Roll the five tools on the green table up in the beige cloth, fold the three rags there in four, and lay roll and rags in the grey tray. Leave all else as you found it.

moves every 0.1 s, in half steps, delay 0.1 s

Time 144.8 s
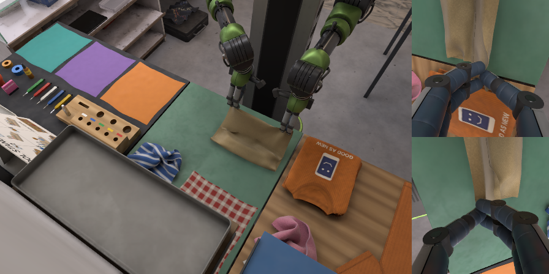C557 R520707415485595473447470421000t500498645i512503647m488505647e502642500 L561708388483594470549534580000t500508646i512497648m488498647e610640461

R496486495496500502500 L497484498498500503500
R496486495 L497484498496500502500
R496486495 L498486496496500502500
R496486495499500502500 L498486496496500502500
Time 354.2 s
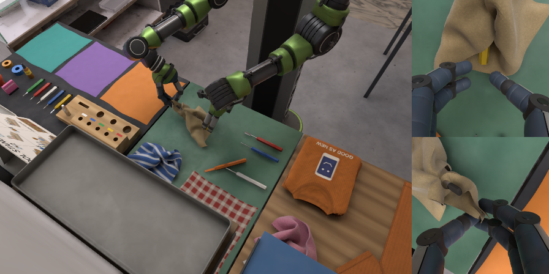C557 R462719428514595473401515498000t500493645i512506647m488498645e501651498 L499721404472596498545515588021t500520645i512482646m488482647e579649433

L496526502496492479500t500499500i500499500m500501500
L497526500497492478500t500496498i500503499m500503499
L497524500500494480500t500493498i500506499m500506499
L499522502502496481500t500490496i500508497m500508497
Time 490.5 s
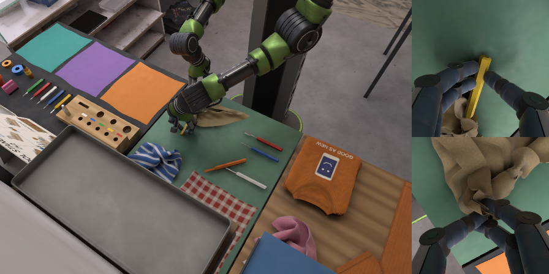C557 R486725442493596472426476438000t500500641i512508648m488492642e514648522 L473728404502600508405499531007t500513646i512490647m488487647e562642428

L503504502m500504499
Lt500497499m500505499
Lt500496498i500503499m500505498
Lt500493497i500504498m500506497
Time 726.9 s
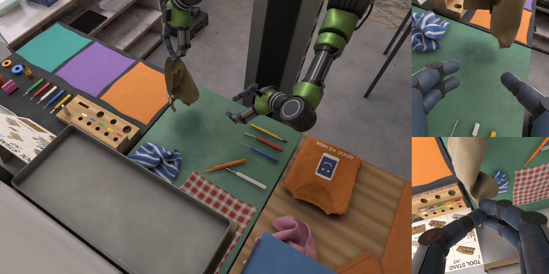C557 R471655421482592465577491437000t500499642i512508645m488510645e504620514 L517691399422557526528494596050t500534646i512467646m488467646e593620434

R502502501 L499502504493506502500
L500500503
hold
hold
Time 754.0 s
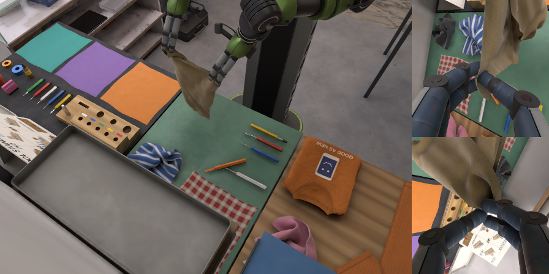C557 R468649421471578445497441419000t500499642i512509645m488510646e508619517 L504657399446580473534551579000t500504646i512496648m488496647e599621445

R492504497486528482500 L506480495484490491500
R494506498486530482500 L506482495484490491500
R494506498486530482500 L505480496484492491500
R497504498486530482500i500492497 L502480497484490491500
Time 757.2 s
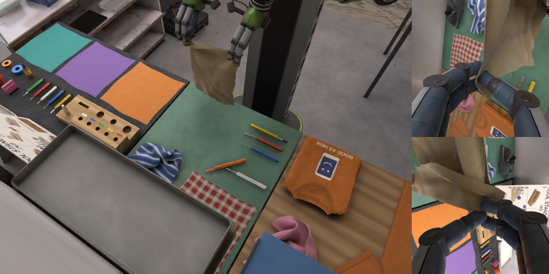C557 R480654439467573440461432438000t500499642i512509645m488506644e515608544 L518654417455574449529566569000t500504646i512496648m488496647e620619449

hold
hold
hold
L504502501
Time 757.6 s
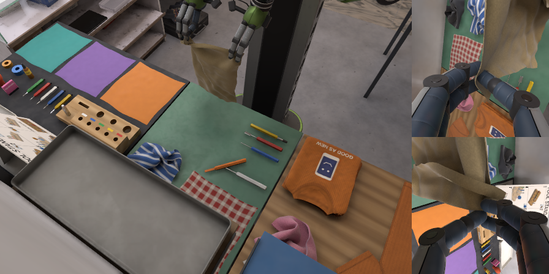C557 R480654439467573440461432438000t500499642i512509645m488506644e516608544 L518654417455574449529566570000t500504646i512496648m488496647e621619449

R500506500e499508502 L504510501e502508501
R500522500e499524502 L504524501e502524501
R500542500e499540502 L503544500e500540500
R499558502e500548503 L503558500e503550500
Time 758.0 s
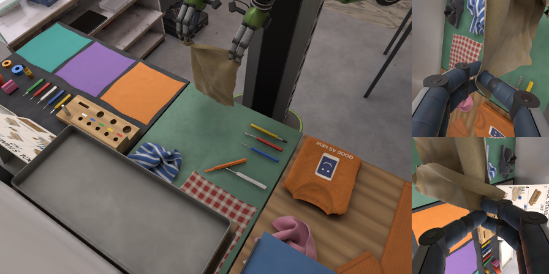C557 R480656439467573440461432438000t500499642i512509645m488506644e515611544 L518656417455574449529566570000t500504646i512496648m488496647e621622449

R499562502e500550503 L502564501e503552500
R499558502e500550503 L502560501e503552500
R500552500e502550501 L502554501e503552500
R500550500e500550500 L503550500e502550501
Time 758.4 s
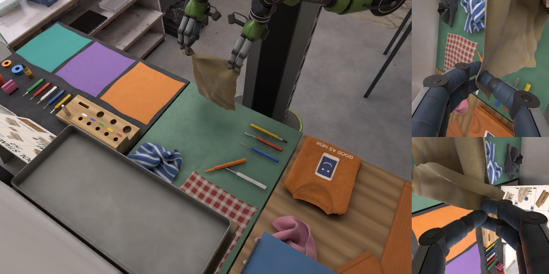C557 R480665439467573440461432438000t500499642i512509645m488506644e516618544 L518665417455574449529566570000t500504646i512496648m488496647e621628449

R500548500e500550500 L503550500e502550501
R499548502e500550500 L503550500e500550500
R499540502e500550500 L503542500e500552500
R499526502e500540500 L503528500e498542499
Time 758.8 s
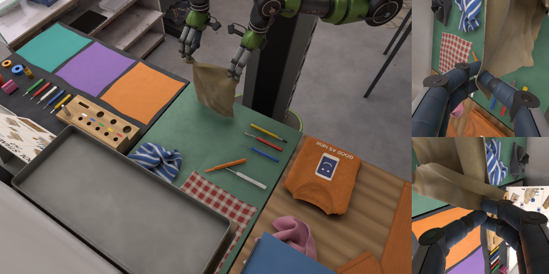C557 R480674439467573440461432438000t500499642i512509645m488506644e516627544 L518674417455574449529566570000t500504646i512496648m488496647e621637449

hold
L502502501
hold
hold
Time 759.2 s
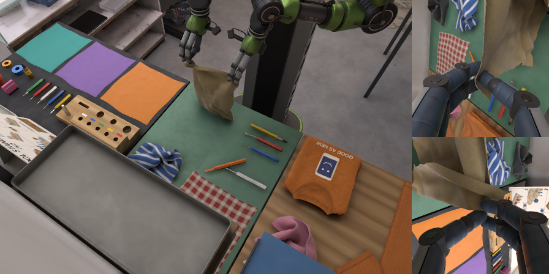C557 R480677439467573440461432438000t500499642i512509645m488506644e516632544 L518677417455574449529566570000t500504646i512496648m488496647e621642449

hold
hold
hold
hold
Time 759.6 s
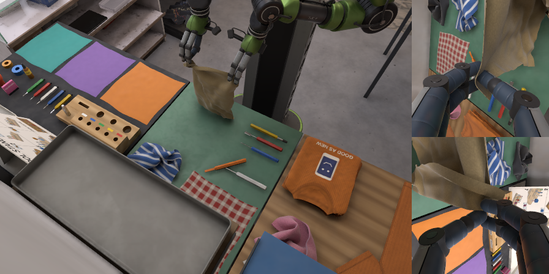C557 R480677439467573440461432438000t500499642i512509645m488506644e516632544 L518677417455574449529566570000t500504646i512496648m488496647e621642449

R493514490503500500500 L497516490502500497500
R489528479507500498500 L491528478508498493500
R483538470511500496500 L486538469510496493500
R480538467512500494500 L483540467512496491500
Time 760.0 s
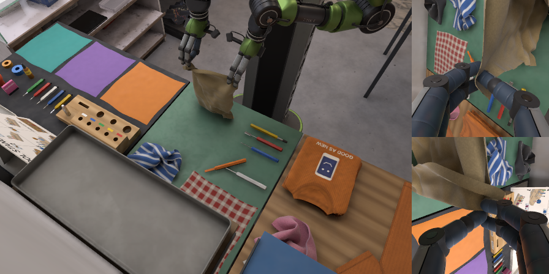C557 R479680438468575442460434437000t500499642i512509645m488506644e515633542 L517680415457576451530564571000t500504646i512496648m488496647e619643449

R480538467512500494500 L484540468512496491500
R481538468511500496500 L484540468512498491500
R480538470511500496500 L486538469512496491500
R480538470511500496500 L486538469512496491500
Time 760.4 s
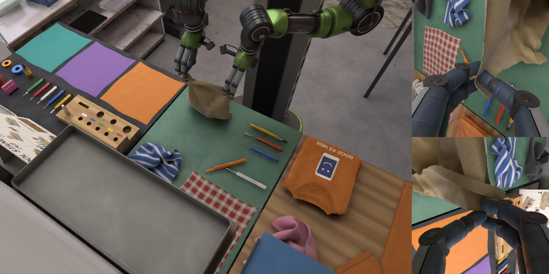C557 R475688431471580448458440432000t500499642i512509645m488506644e513639529 L513688409462581456532556576000t500504646i512496648m488496647e609644449

R480536470512498494500 L484536468512496491500
R481536468512498494500 L484538468512498491500
R481536468512500494500 L484538468512496491500
R481536468512500494500 L486536469512496491500
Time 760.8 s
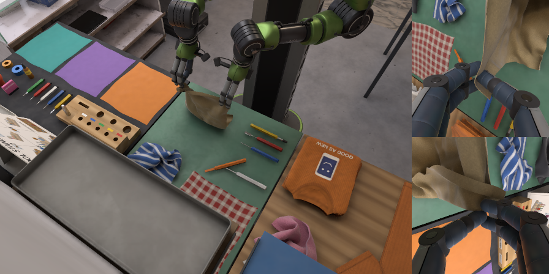C557 R472694426474584453456446428000t500499642i512509645m488506644e510642519 L510694403468586461533549581000t500504646i512496648m488496647e601645446

R481536468511500496500 L486534469510496493500
R480534470511500496500 L486534469512496494500
R482534471510500497500 L486534469512496494500
R482532471511500496500 L486534469510496493500
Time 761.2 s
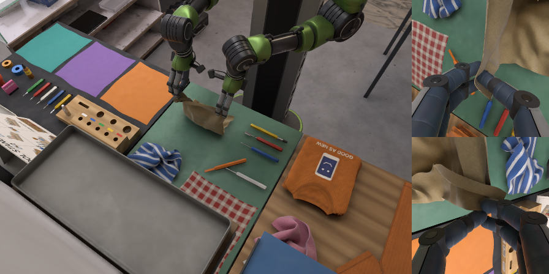C557 R469701420477588458454452425000t500499642i512509645m488506644e507644510 L507700398472590466532542585000t500504646i512496648m488496647e594645442

R482532471511500496500 L486534469510498493500
R482532471511500496500 L486534469510498493500
R482532471510500497500 L486532469512496494500
R483532470508500496500 L486532469510496493500
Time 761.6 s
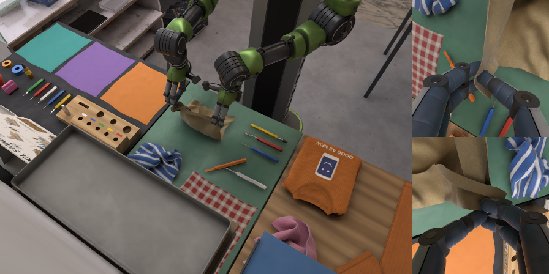C557 R466706415480591464452458422000t500499642i512509645m488506644e503645501 L504706393476593471533536587000t500504646i512496648m488496647e586644437

R481532468508500496500 L484532468510496493500
R481532468509498494500 L484532468510496493500
R481530468511498496500 L485532466512496494500
R481530468511498496500 L484532465512496494500
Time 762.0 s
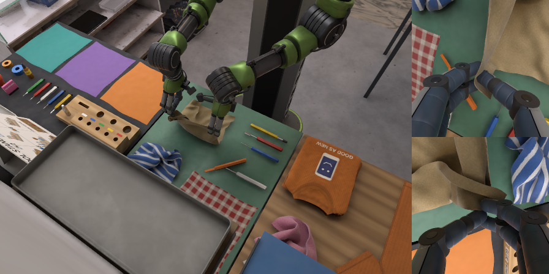C557 R463712409483593468451464420000t500499642i512509645m488506644e499645491 L501712387481595477532529590000t500504646i512496648m488496647e578642431

R480528467511500496500 L484532465512498491500
R478528466511500496500 L482530464510498490500
R479528464512500494500 L482530464507500490500
R479528464512500494500 L481530463506500492500
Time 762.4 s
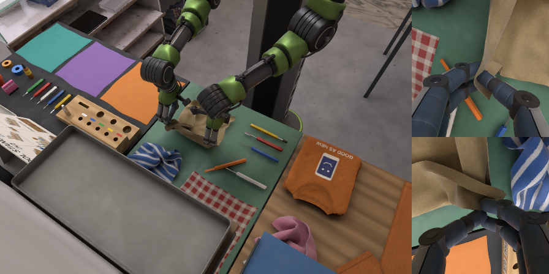C557 R459718403486596475450471418000t500499642i512509645m488506644e494643481 L498718381486597482532521592000t500504646i512496648m488496647e568637423

R478528463512500494500 L482530461506500492500
R478528463511500496500 L480528460505498494500
R478526463511500496500 L480528460505498494500
R479524464511500496500 L481526463504498495500
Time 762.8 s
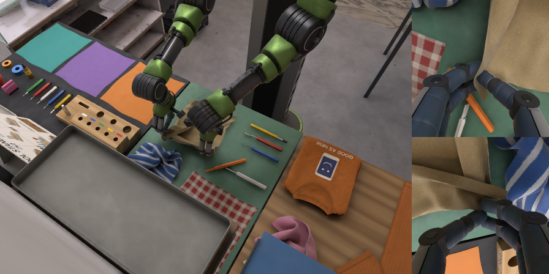C557 R456722398489597480449478417000t500499642i512509645m488506644e489640471 L494723375490598485533518593000t500504646i512496648m488496647e559631416

R485516474508500496500 L488516473504500495500
L498506486
hold
R500496503
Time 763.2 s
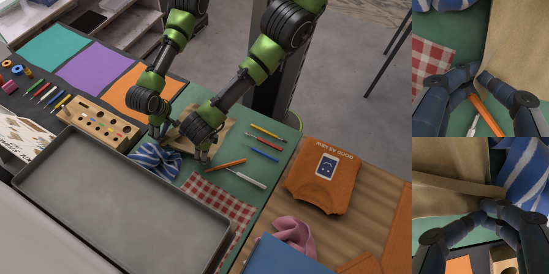C557 R454726393491598485449483416000t500499642i512509645m488506644e484635460 L492726371493599487533515593000t500504646i512496648m488496647e547619406

hold
L506498502
hold
hold
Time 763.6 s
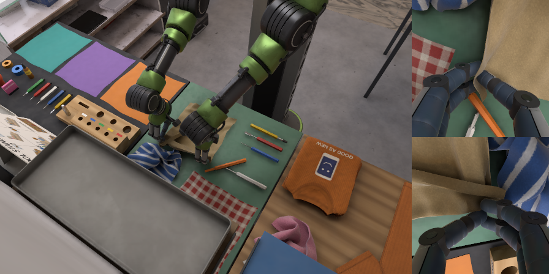C557 R454725394491598485449482416000t500499642i512509645m488506644e484635460 L492726371493599487533515593000t500504646i512496648m488496647e547619405

hold
hold
R503500502500498500500 L508498503
R503504502t500504498i500495497m500497498 L506498505499500502500t500488493i500511494m500510495
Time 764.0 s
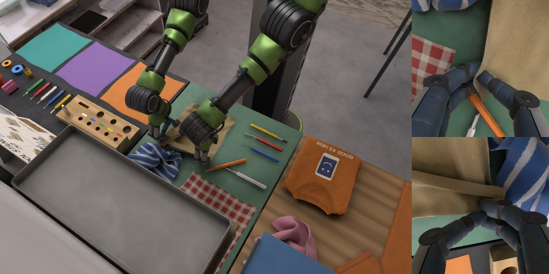C557 R454725394491598485449482416000t500499642i512509645m488506644e484635460 L492726371493599487533515593000t500504646i512496648m488496647e547619405

R503506502t500493502i500502500m500504501 L506500505t500501497i500499497m500498498
R503506502503500500500t500483503i500509501m500511502 L506500505497500500500t500513499i500488498m500487499
R505504504t500481504i500510502m500512502 L506498505497498500500t500516500i500485499m500485500
R506504502t500485503i500509502 L505498506t500516501i500485500m500485500
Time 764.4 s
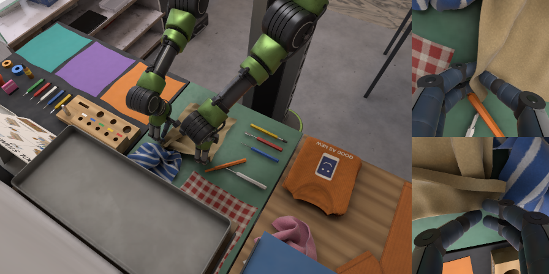C557 R454727394492599486449484416011t500486644i512515646m488514646e484635459 L492726371493599485533516593008t500513645i512488646m488488646e549621407

Rt500493501 L504498505499500502500t500508501i500493501m500493501
R505502504t500498500i500502500 Lt500502500
hold
Lt500499500
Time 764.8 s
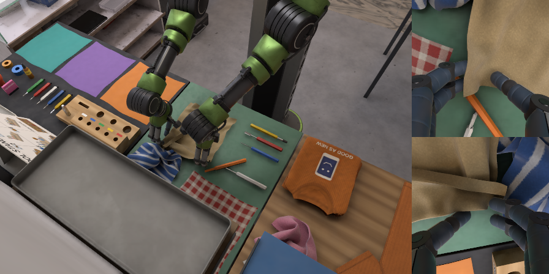C557 R454727394492599486449484416022t500480645i512519647m488519646e484635459 L492726372492599485533517593023t500521645i512481647m488480647e550623408

R502498501
hold
hold
hold
R502496501 L503496502
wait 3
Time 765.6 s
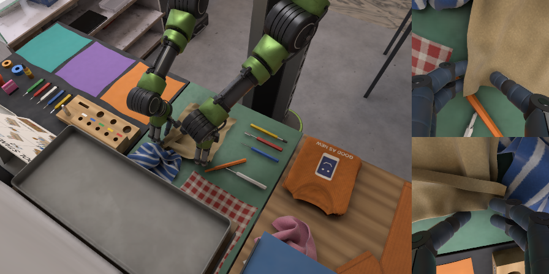C557 R454727394492599486449484416022t500480645i512519647m488519646e484635459 L492726372492599485533517593022t500520645i512481647m488481647e550623409

R503484502496502502500 L503484502498498503500
R505468504493504502500 L504470505495496504500
R507456508489504504500 L508462509494496505500
R506456509489506504500 L510460513494496505500
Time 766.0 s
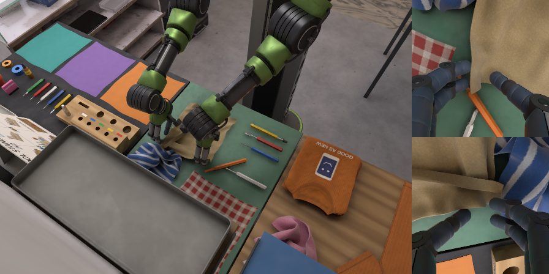C557 R455723394490598483448480417022t500480645i512519647m488519646e486637464 L493722372491598483531520593022t500520645i512481647m488481647e556628413

R507462510489506504500 L510466513494496505500
R506470509491508506500 L509474512495496504500
R507478510493514502500 L509482512498490503500
R507482510497522498500 L510488513500486503500
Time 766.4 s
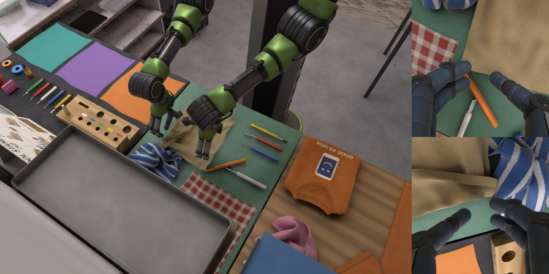C557 R456717396487597478444474421022t500480645i512519647m488519646e489640471 L494717374489597479528523593022t500520645i512481647m488481647e562633418

R509484512498528493500 L514490515503480502500
R510486513499530492500 L517490518503478502500
R514488515498530493500 L521492519505478504500
R515488514498530493500 L523492520505478504500
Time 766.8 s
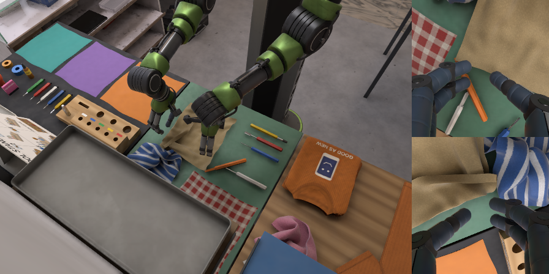C557 R457715398487597479431476432022t500480645i512519647m488519646e490641474 L496716377490597480516522596022t500520645i512481647m488481647e567636421

R518488516498532493500 L524494521505478504500
R518488516499532492500 L525494524503478502500
R520490517499532492500 L526494525503480502500
R523492520500530493500 L531494526503480502500
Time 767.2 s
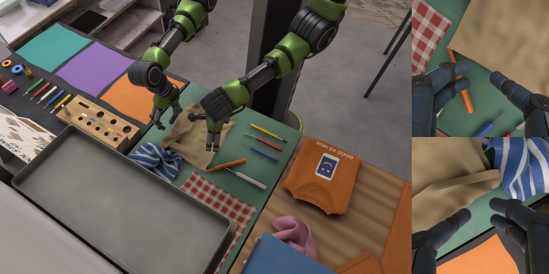C557 R460713401488597481418479447022t500480645i512519647m488519646e492642478 L500715381491598481503519598022t500520645i512481647m488481647e573639425

R524490518500530493500 L532494527505478504500
R526492522499530492500 L535494529505478504500
R526492522498530493500 L537496531505478504500
R527494523498530493500 L540496533505480504500
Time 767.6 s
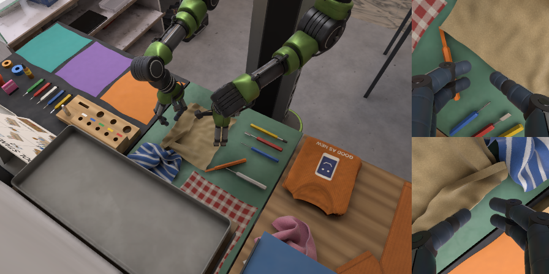C557 R463712403488598482410482461022t500480645i512519647m488519646e493643482 L505714385491598482491517598022t500520645i512481647m488481647e578641429

R527494523498532493500 L541496536503480502500
R532494524499532492500 L542496537503478502500
R532494524499532492500 L544498538503478502500
R532496527499530492500 L547498538505478504500
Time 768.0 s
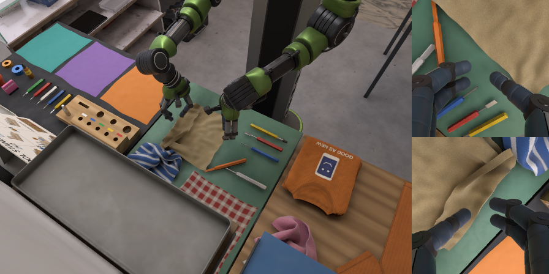C557 R469711408490598484403487481022t500480645i512519647m488519646e498644490 L513714391492598484477514596022t500520645i512481647m488481647e589644437

R534498528499530494500 L548498539505480504500
R532498527499528494500 L547498538503480502500
R525498519499520494500 L534500528503486502500
L518500516502492501500
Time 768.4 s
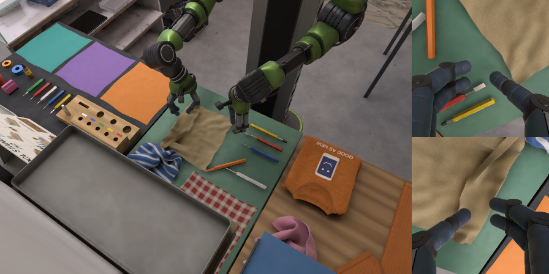C557 R474711412491598485401490498022t500480645i512519647m488519646e501645496 L521713398492599485465511593022t500520645i512481647m488481647e598645444

hold
hold
hold
hold
